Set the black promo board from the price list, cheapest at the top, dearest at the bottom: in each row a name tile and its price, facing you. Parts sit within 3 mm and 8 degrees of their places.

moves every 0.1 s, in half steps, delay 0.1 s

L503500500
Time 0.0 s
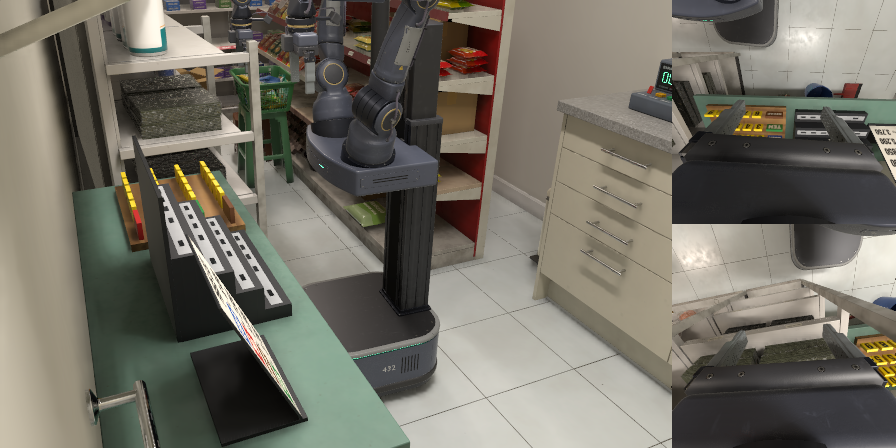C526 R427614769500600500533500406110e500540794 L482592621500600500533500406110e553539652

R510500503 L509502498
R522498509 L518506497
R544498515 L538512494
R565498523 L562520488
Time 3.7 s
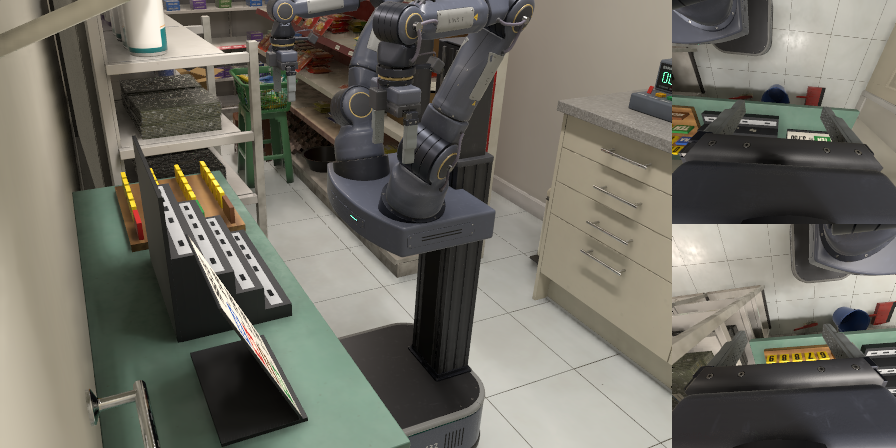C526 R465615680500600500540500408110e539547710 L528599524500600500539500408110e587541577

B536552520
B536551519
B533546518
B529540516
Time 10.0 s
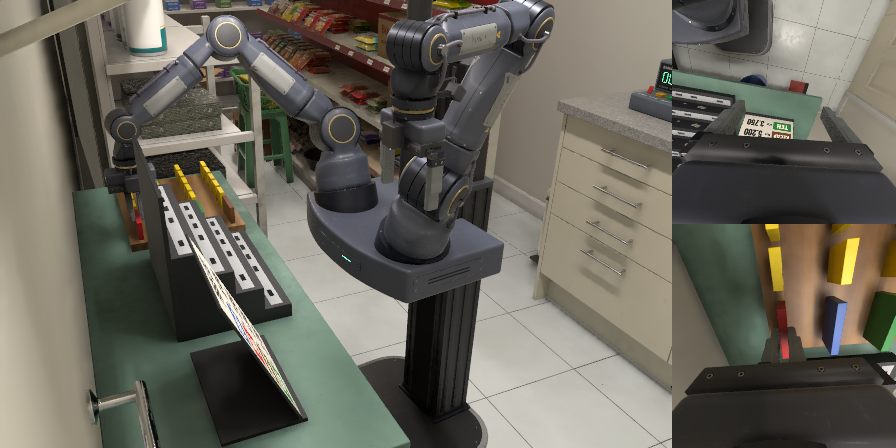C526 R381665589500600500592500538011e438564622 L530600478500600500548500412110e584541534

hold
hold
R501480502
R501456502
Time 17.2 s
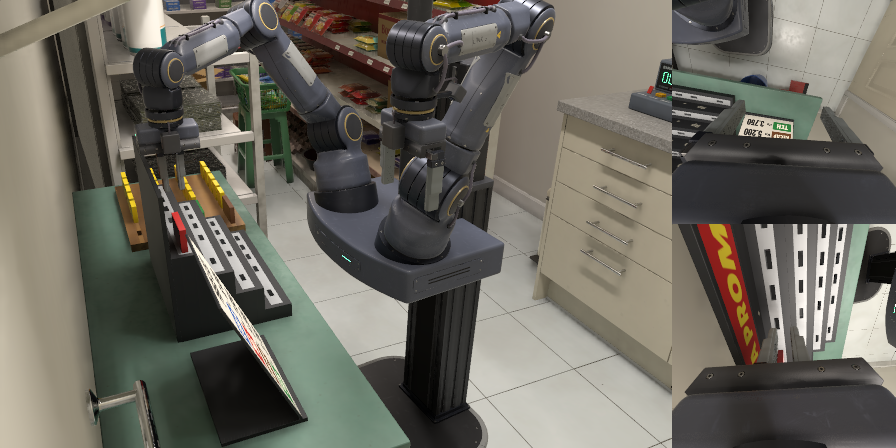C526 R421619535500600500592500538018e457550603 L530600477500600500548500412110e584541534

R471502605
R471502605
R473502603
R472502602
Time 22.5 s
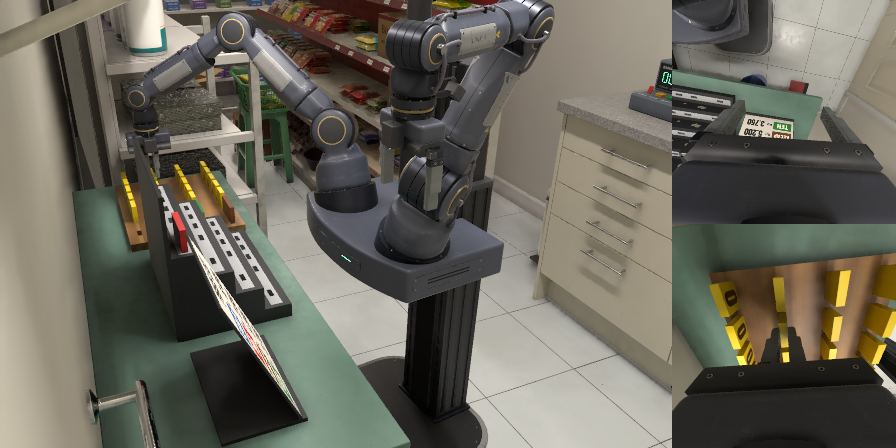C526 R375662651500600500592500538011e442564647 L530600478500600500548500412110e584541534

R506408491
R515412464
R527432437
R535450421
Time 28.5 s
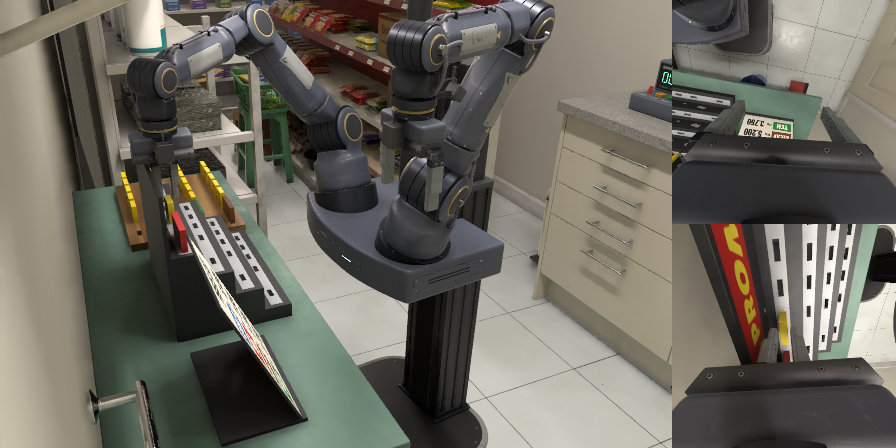C526 R420622526500600501592500538018e455554596 L530600477500600500548500412110e584541534

R495492586
R493502603
R492508609
R494512608
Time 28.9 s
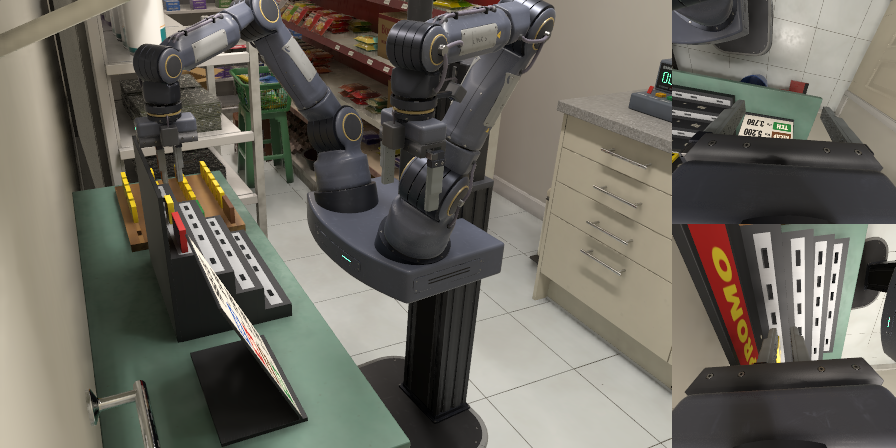C526 R419620543500600500592500538018e458548610 L530600477500600500548500412110e584541534

R494516605
R494522605
R493528603
R493530600500500500508
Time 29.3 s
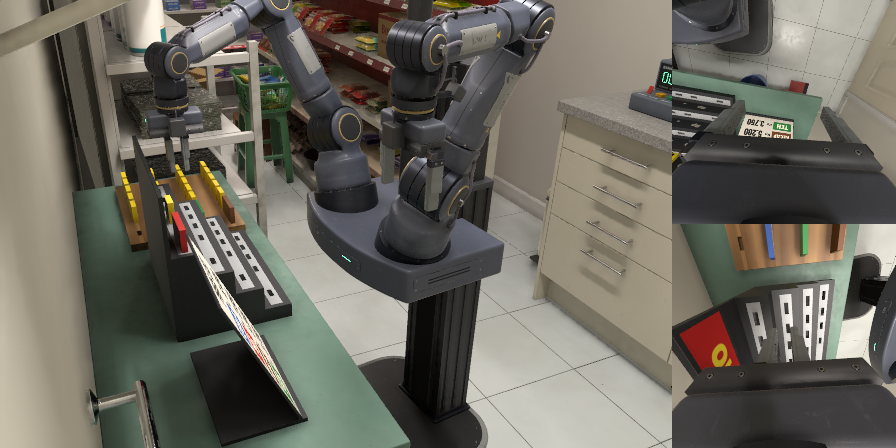C526 R417625569500600500592500538018e465543629 L530600478500600500548500412110e584541534

R495530602
R494530605
R493530600
R495532602
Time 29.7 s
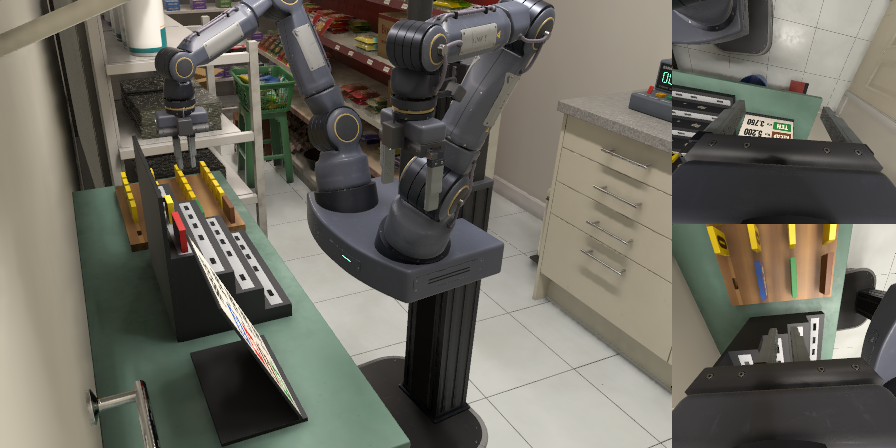C526 R415631589500600500592500539018e470542637 L530600478500600500548500412110e584541534

R495530599
R495530602
R495530602
R495532602
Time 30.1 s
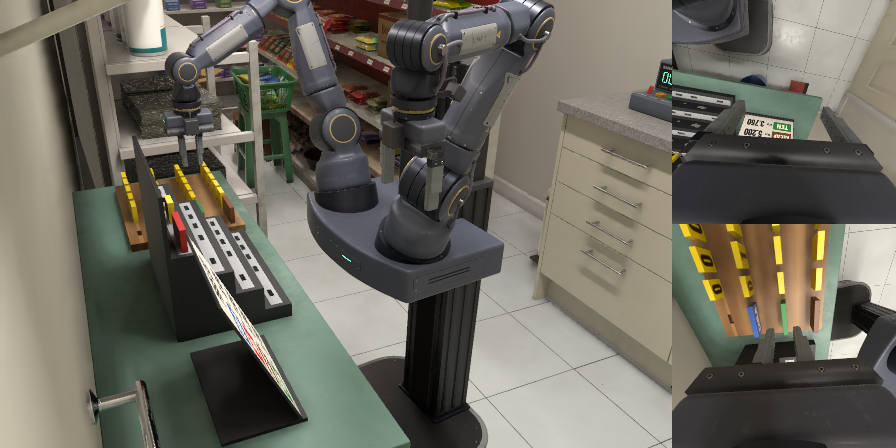C526 R414638611500600500592500539026e475542643 L530600478500600500548500412110e584541534

R493532600
R493530600
R493530600
R493532600
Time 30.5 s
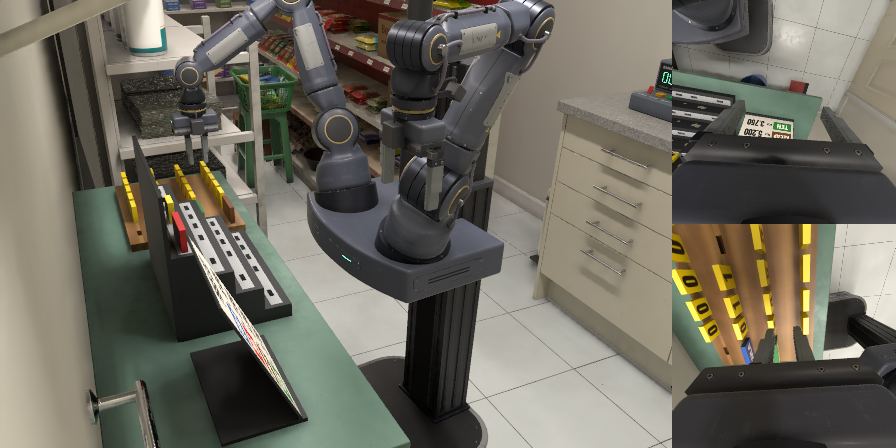C526 R412646636500600500592500539026e475543646 L530600478500600500548500412110e584541534

R493532603
R494530598
R495530589
R497530575
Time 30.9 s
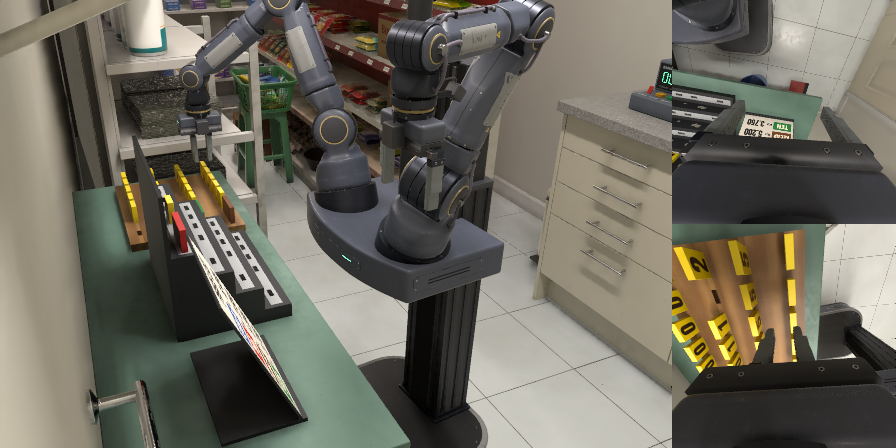C526 R410652656500600500592500539026e471545648 L530600478500600500548500412110e584541534

R499528541
R501526514
R501516502
hold
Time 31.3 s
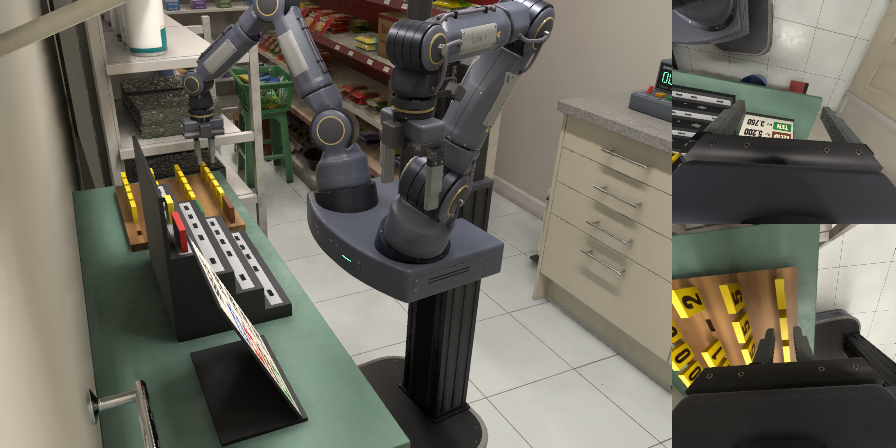C526 R410659666500600500592500539026e466548650 L530600478500600500548500412110e584541534

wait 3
R502498499
R500498497
hold
R502498499
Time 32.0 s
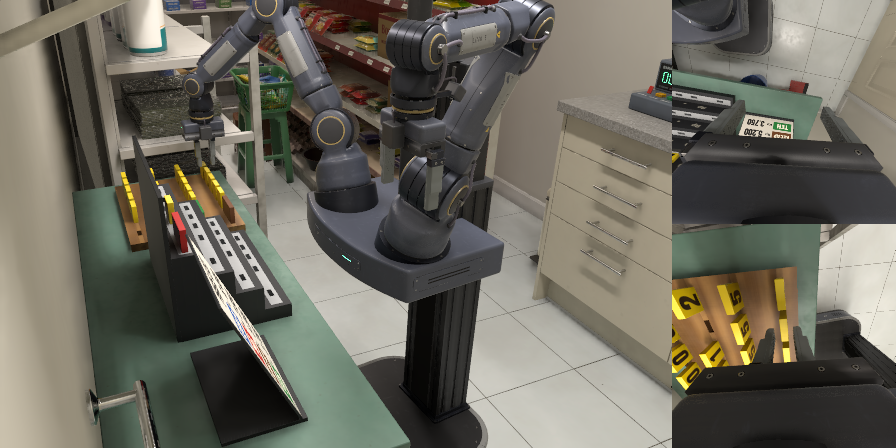C526 R410660666500600500592500538026e465548650 L530600478500600500548500412110e584541534

hold
hold
R502512499
R502522499
R502524499
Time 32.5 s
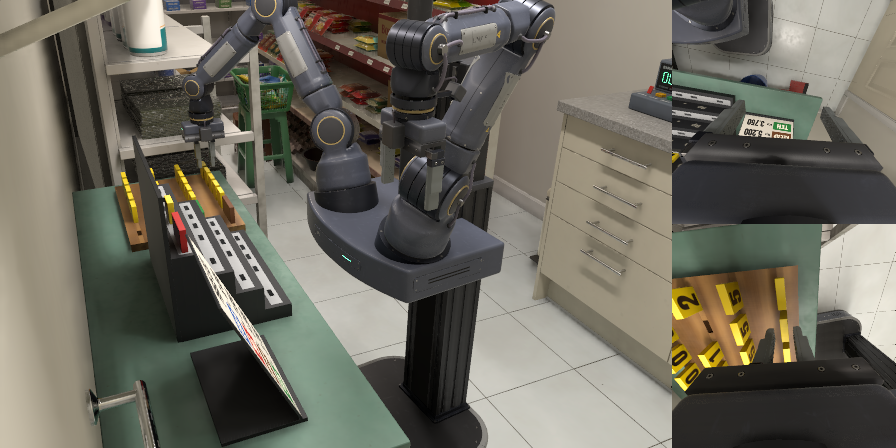C526 R410661666500600500592500539026e465548650 L530600478500600500548500412110e584541534

R501518502
R501510502
hold
hold
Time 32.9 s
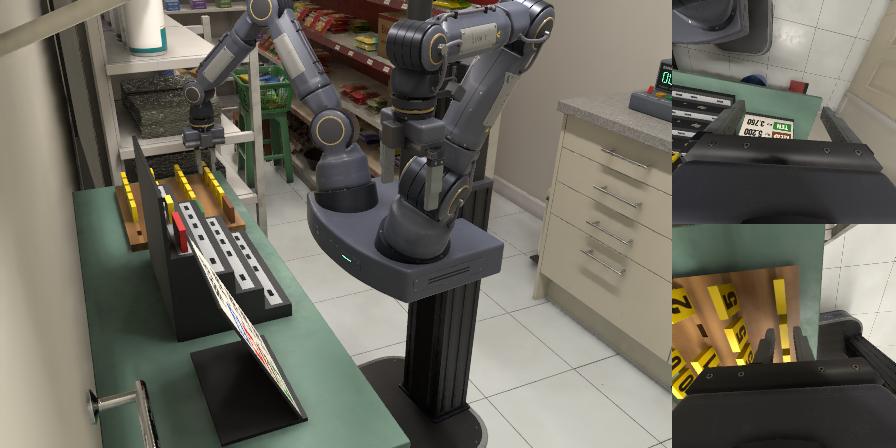C526 R410665666500600500592500538026e462550650 L530600478500600500548500412110e584541534

R502498499500500500474
hold
hold
hold
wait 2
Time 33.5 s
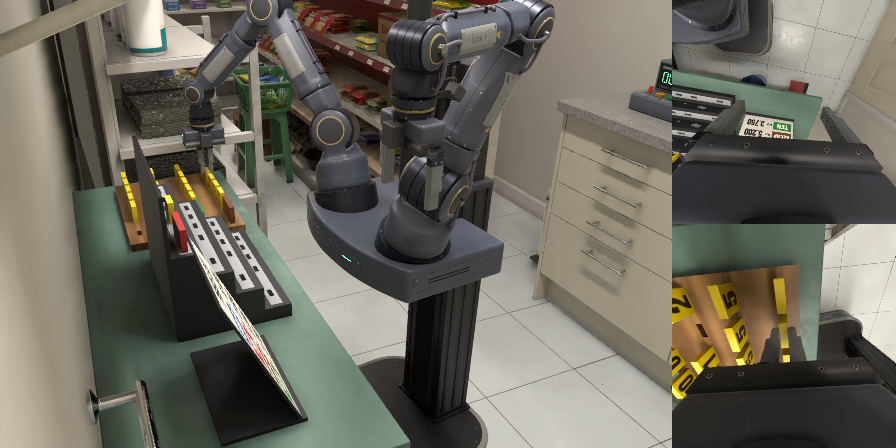C526 R410665666500600500592500539011e462550650 L530600478500600500548500412110e584541534

hold
hold
R501478502
R502456499
R502426496
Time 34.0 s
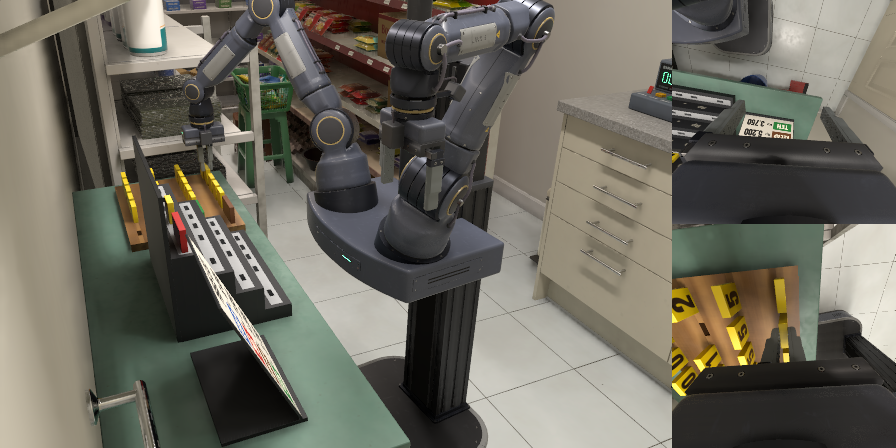C526 R410660666500600500592500538011e465548650 L530600478500600500548500412110e584541534

R502408486
R503416458
R504440426
R504456406
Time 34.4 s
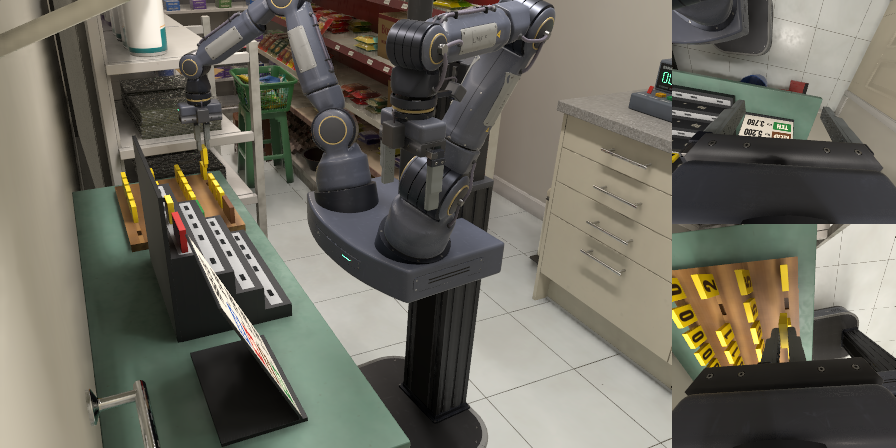C526 R410643657500600500592500539011e476543648 L530600478500600500548500412110e584541534

R505464398
R506468392
R504468396
R503468392
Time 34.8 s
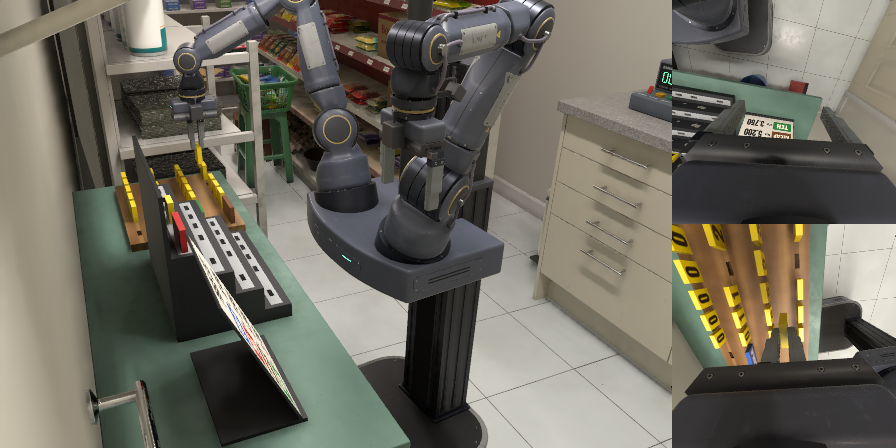C526 R411637637500600501592500539011e479541647 L530600478500600500548500412110e584541534

R505468394
R505468394
R504468396
R505466394
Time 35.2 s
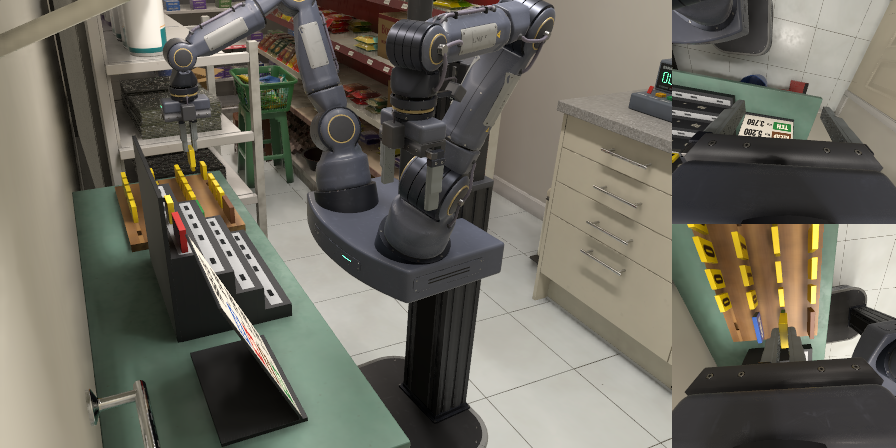C526 R412630613500600501592500539011e478541644 L530600478500600500548500412110e584541534

R505466391
R504468396
R505468394
R506468395
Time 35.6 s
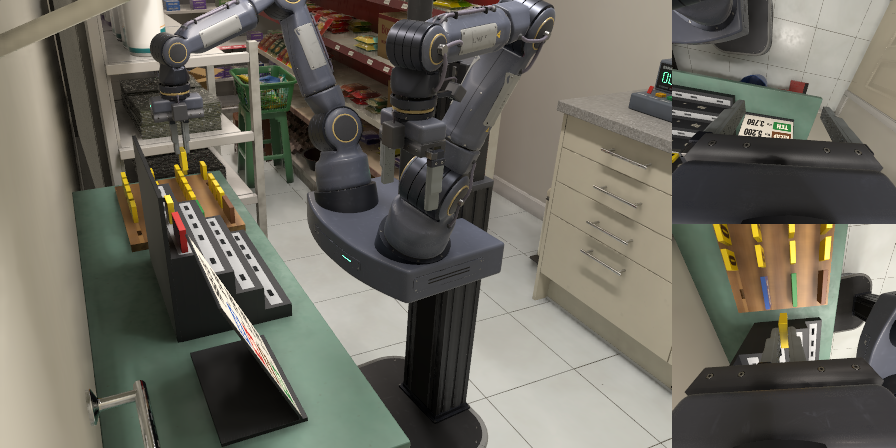C526 R412622587500600500592500538011e469543636 L530600478500600500548500412110e584541534

R506470395
R505478394e467510437
R504484389
R505488391
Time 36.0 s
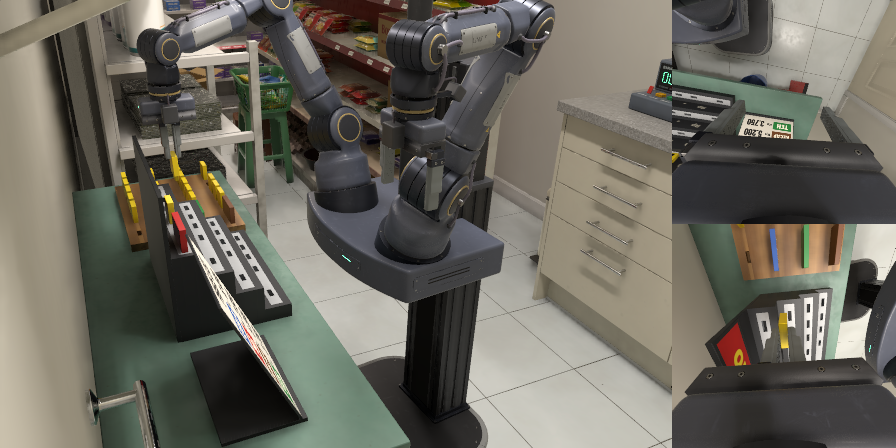C526 R413617566500600501592500538011e463544627 L530600478500600500548500412110e584541534

R505490394
R504494406
R505498421
R505510454
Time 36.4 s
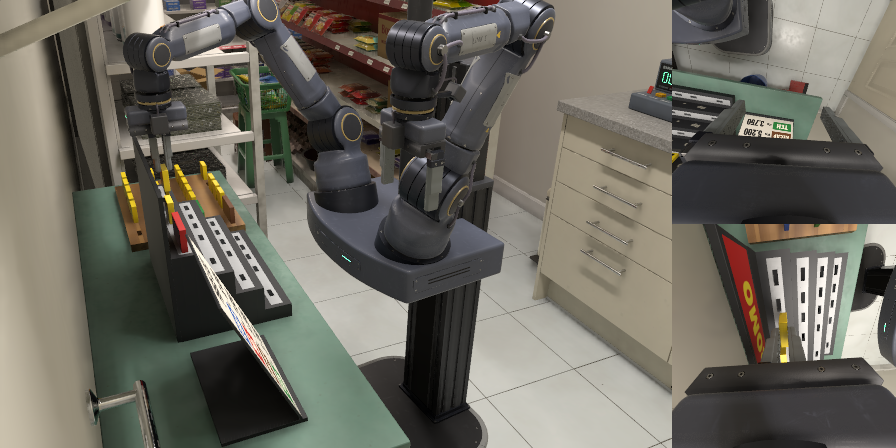C526 R414615541500600501592500538011e456550607 L530600477500600500548500412110e584541534

R502520483
R500516500
hold
hold
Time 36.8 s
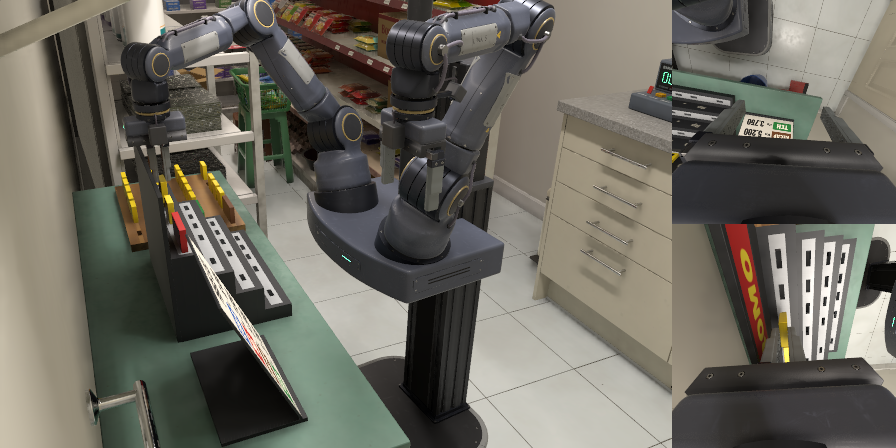C526 R414619539500600500592500538011e455551605 L530600478500600500548500412110e584541534

hold
hold
hold
R501498504
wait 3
R503508500
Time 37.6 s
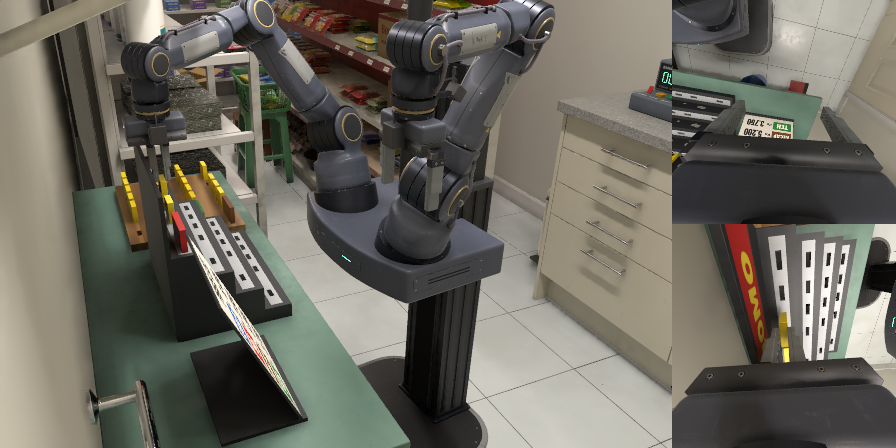C526 R414619539500600500592500539011e455551606 L530600477500600500548500412110e584541534

R503518500
R501522502
R502518503
R501516502
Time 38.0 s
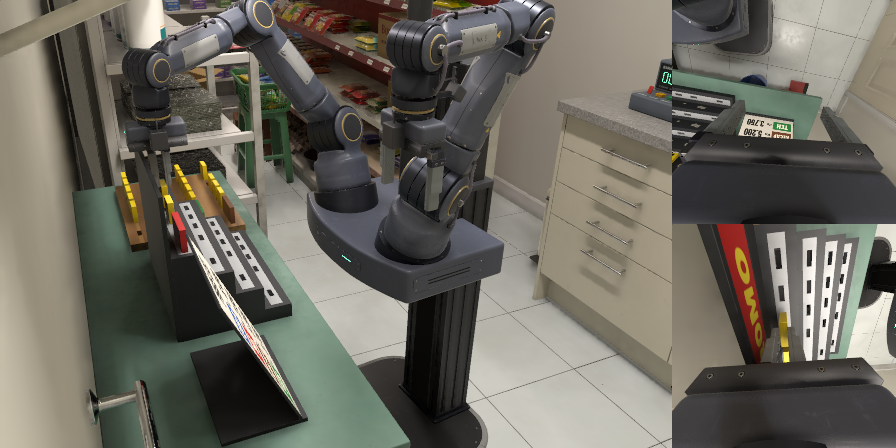C526 R414622539500600500592500538011e454551605 L530600477500600500548500412110e584541534

R501516502
R501510502
hold
hold
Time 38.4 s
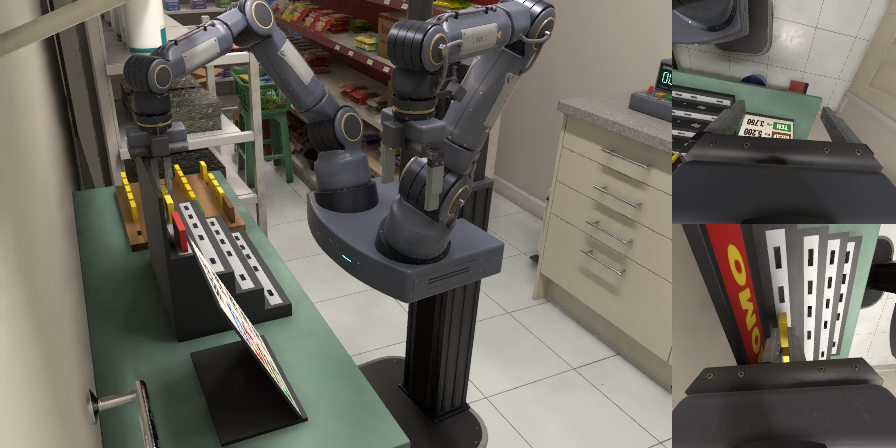C526 R414624539500600500592500538011e454552605 L530600478500600500548500412110e584541534

R501504502
R501500502500500500510
R501500502500500500507
hold
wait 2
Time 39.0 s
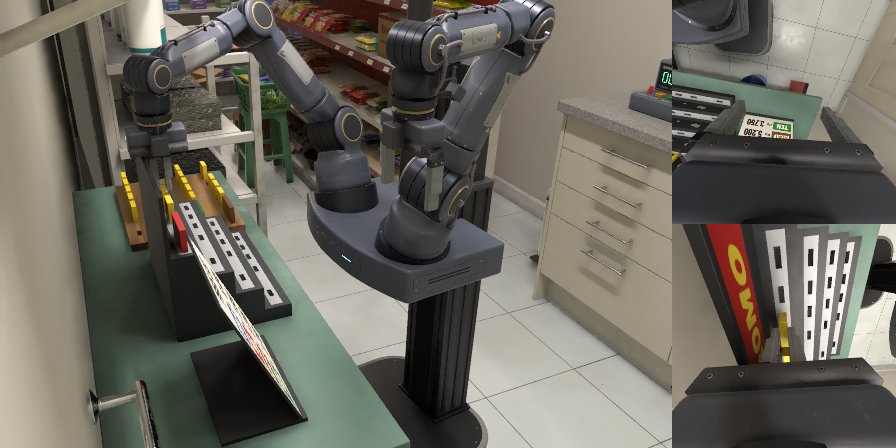C526 R414624539500600500592500538017e454552605 L530600477500600500548500412110e584541534

hold
hold
hold
R502482503
R500466510
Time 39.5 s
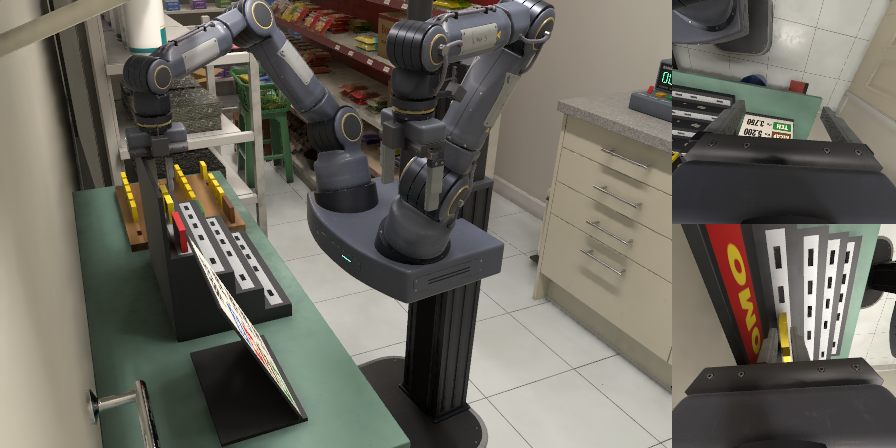C526 R414624539500600500592500538018e454552605 L530600477500600500548500412110e584541534

R496470538
R489482568
R484496595
R481502607
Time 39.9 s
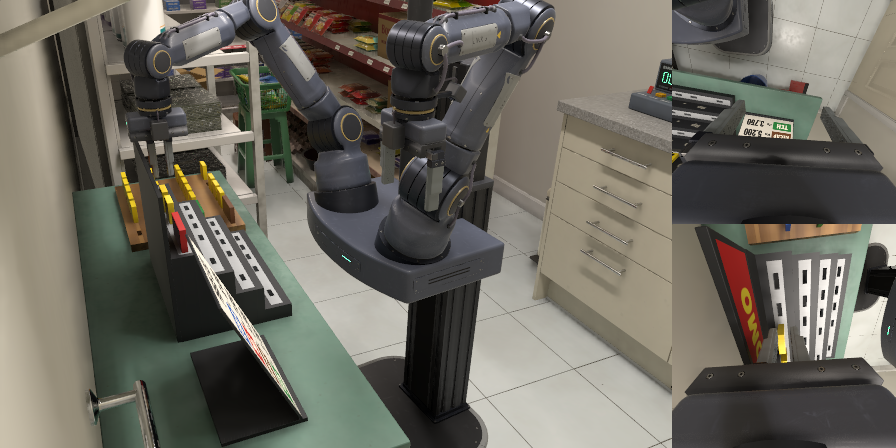C526 R412619553500600500592500538018e457548615 L530600477500600500548500412110e584541534

R482504609
R483506610500500500508
R482506609
R481508610
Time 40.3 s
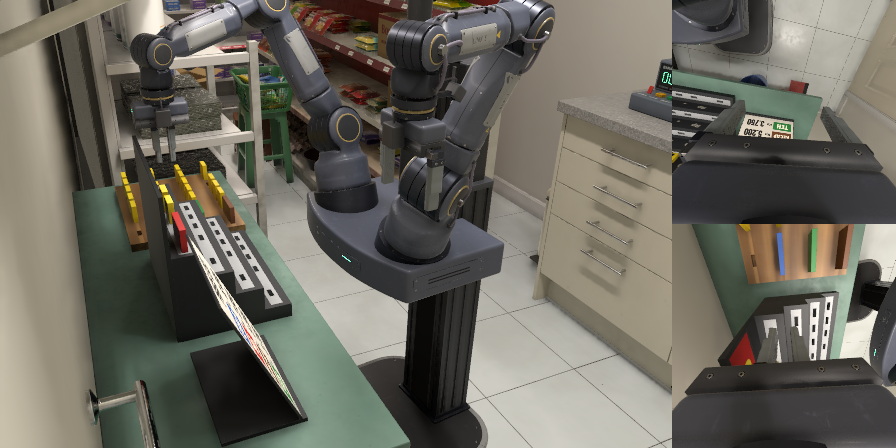C526 R407620576500600500592500538020e463545629 L530600478500600500548500412110e584541534

R482518609
R483528603
R485536602
R483544600
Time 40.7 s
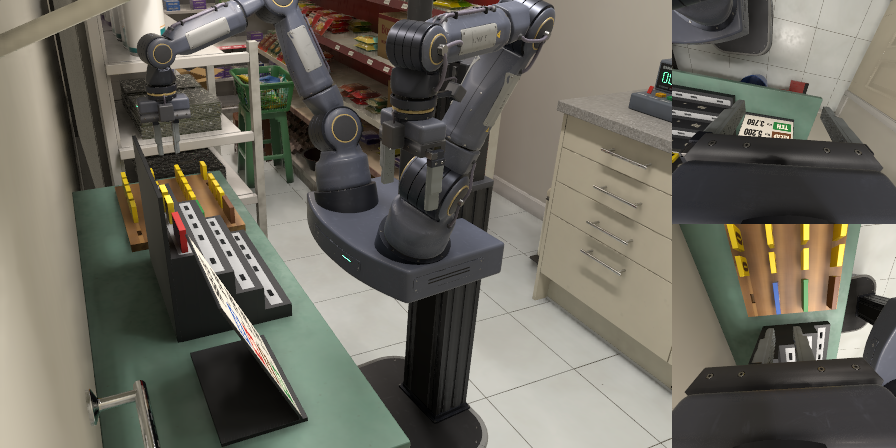C526 R404625597500600500592500539026e466544636 L530600478500600500548500412110e584541534

R484546598
R484546598
R484546598
R483548600
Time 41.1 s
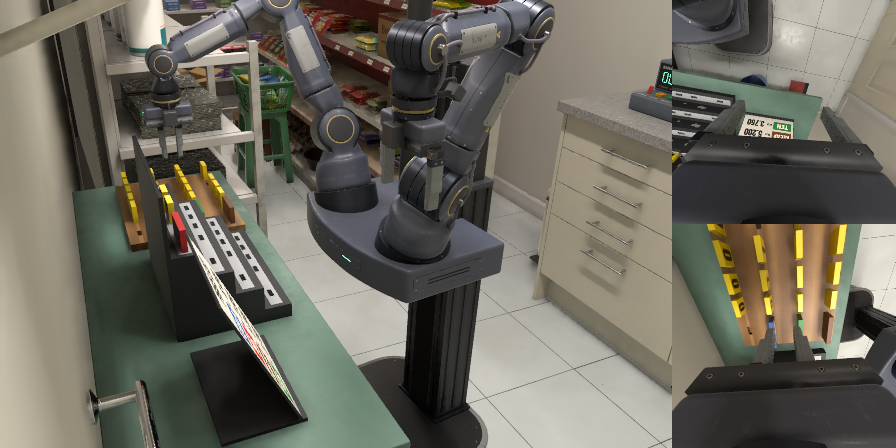C526 R399637621500600500592500539026e467545642 L530600478500600500548500412110e584541534

R484548598
R483548600
R485546599
R484544595
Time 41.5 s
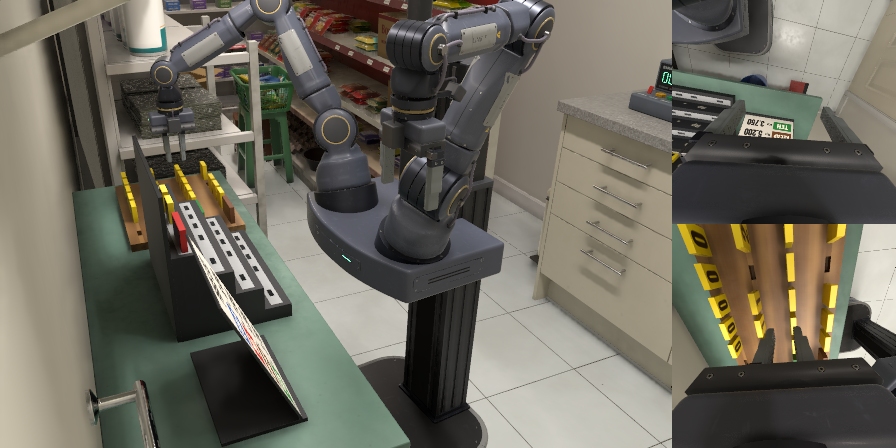C526 R396647640500600500592500539026e464547645 L530600478500600500548500412110e584541534

R485544589
R488542574
R493538548
R498530517
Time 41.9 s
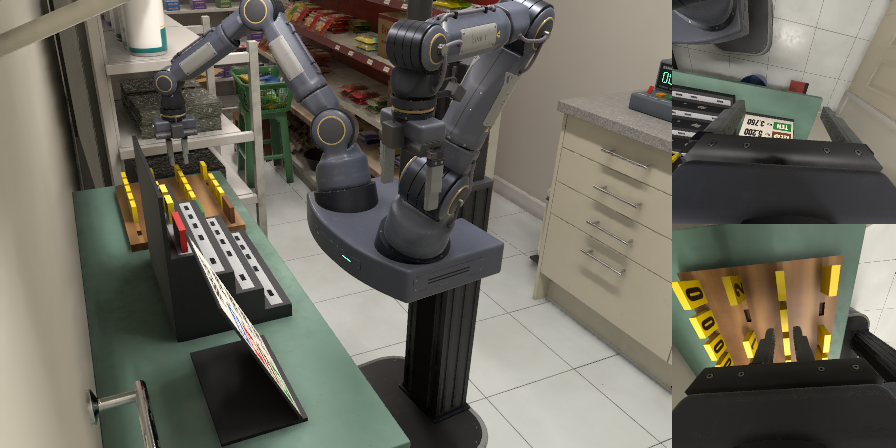C526 R393657659500600500592500539026e456554650 L530600478500600500548500412110e584541534

R501516502
hold
hold
R503498500
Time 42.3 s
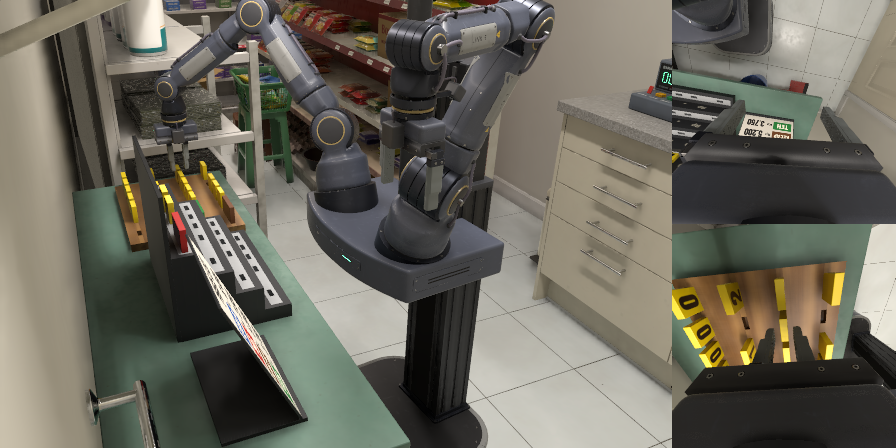C526 R393660659500600500592500539026e455555650 L530600478500600500548500412110e584541534

hold
hold
R502498499
R502498496
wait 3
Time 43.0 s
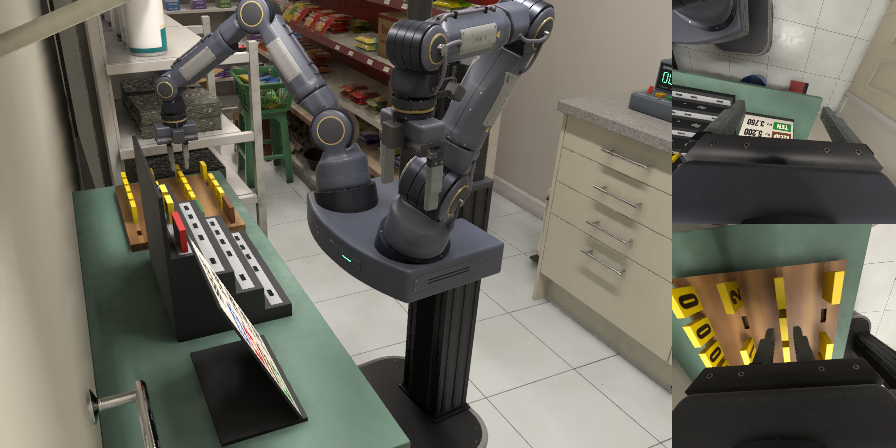C526 R393660659500600500592500538026e455554650 L530600478500600500548500412110e584541534

R501510502
R501522502
R502524499
R502518499
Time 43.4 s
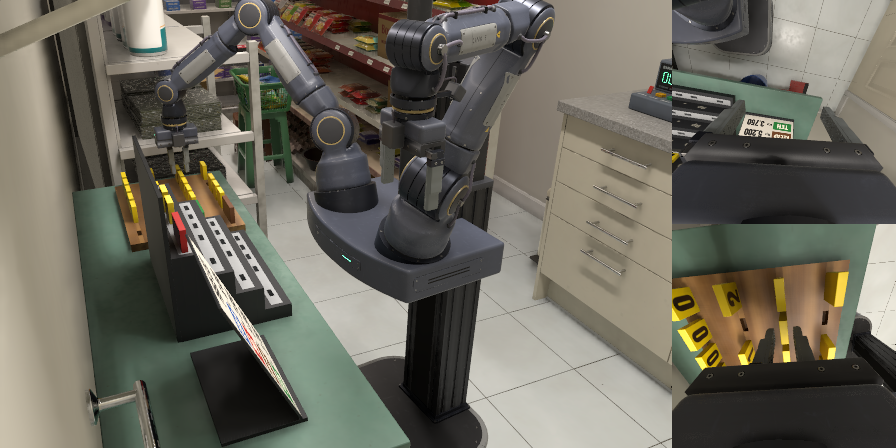C526 R393663659500600500592500539026e453556650 L530600478500600500548500412110e584541534

R503510500
hold
hold
R502498499500500500474
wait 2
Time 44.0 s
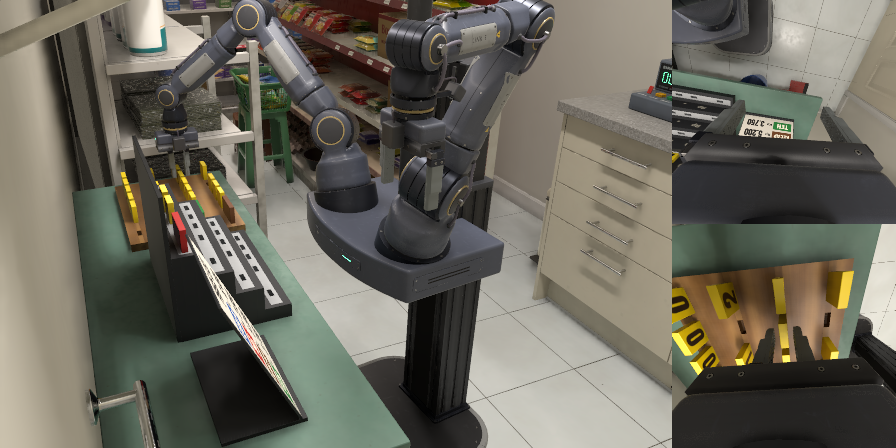C526 R393665659500600500592500538026e453556650 L530600478500600500548500412110e584541534

R501498502
hold
hold
hold
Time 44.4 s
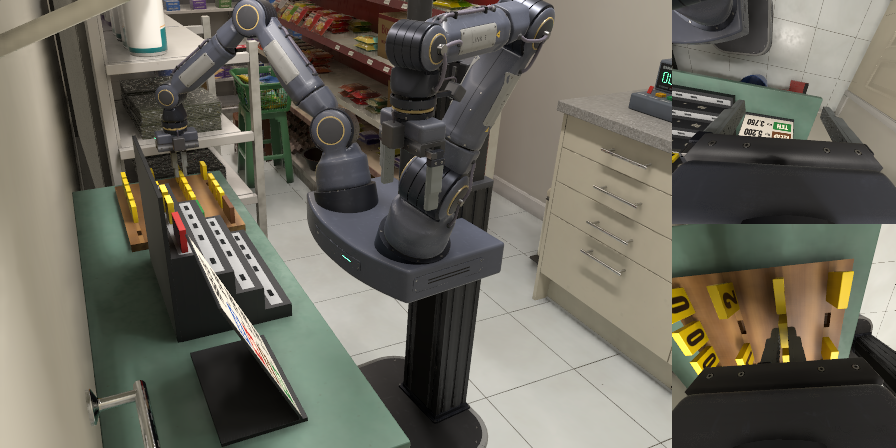C526 R393665659500600500592500539011e453556650 L530600478500600500548500412110e584541534

hold
R502480499
R502458499
R502428496
R504408489
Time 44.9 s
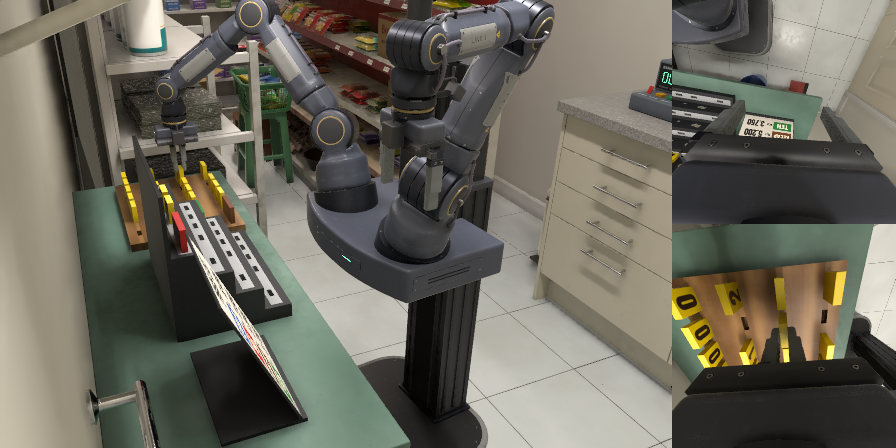C526 R393659659500600500592500538011e455555650 L530600478500600500548500412110e584541534

R509416463
R512434433
R515450414
R516460402
